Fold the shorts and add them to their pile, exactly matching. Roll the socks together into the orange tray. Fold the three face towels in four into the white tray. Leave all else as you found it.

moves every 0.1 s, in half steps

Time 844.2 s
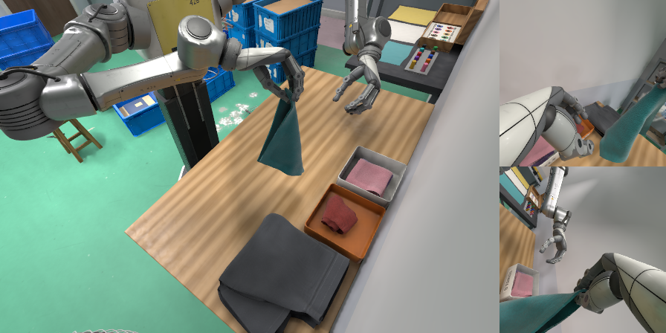C551 R520586375549580464586462532000t518545634i526559636m506559635r489553632e394560345 L563616407429560463454500589039t514477634i525422636m506422635r489421631e575548526

R499498498505526507500t501516493 L491502504498496501500
R499496498505528507500t501516493 L491500504498494501500
R500496500503530507500t502516494 L491502504
R500498500503530507500t502516494 L490502502498496501500t500499500r500501500
R499498498503532507500t502516494 L487504501498494501500
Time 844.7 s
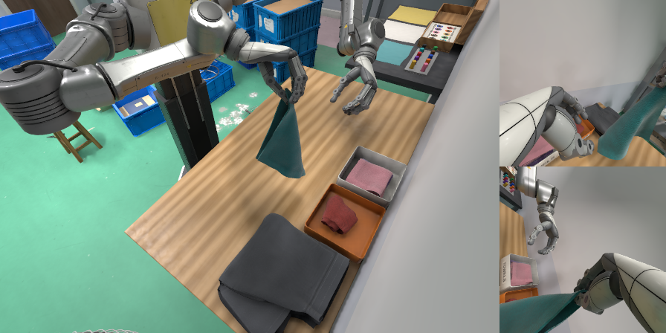C551 R520586374533584457594466507000t517544634i526558636m506558634r489553632e403558346 L561617407430559459450501587039t514477634i525422636m506422635r489421631e576552529

R500498496504532509500t502517494e550480509 L489504500
R501496497504534509500t502517494 L490504502498494501500
R500496496504534509500t502516494 L488502503498494501500
R501498497504534509500t502516494 L488504503499494503500
R500496496504536509500t502516494e552478515 L487502501498494501500i500501500
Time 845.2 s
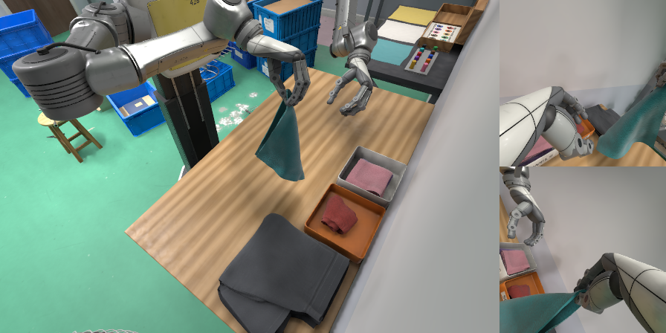C551 R520586373513588454594474477000t518544634i526558636m506558634r489553632e416553349 L559619407431558455446500584038t514476634i525422636m506422635r489422631e576559533

R500498496504536509500t502516494 L487504501500494500500
R499498494504536509500t502516494 L487502501500494500500
R499498494504536509500t502516494 L487502501499494503500
R499498494506536508500t502516494 L487504501499494503500
R502498495506536508500t502516494 L486504502498494501500
